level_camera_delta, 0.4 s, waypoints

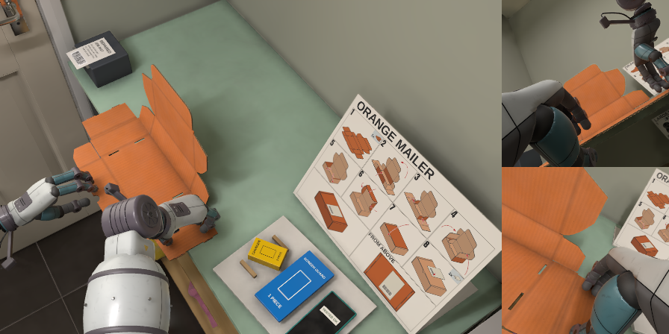R -153 1106 619, -8 99 9, 84 2 55, 62, tips 22 16 153, 30 99 155, 6 100 154. L -400 1122 728, 71 53 47, -44 85 -29, 33, tips 21 -31 153, 30 -85 155, 6 -85 154. Base. Camera 1932, 0 81 58, 100 0 0

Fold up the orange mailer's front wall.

R500516499498500505507t500499501i500500500m499514504 L531502512500500501499t500501500i500500500m500500500 B500500500
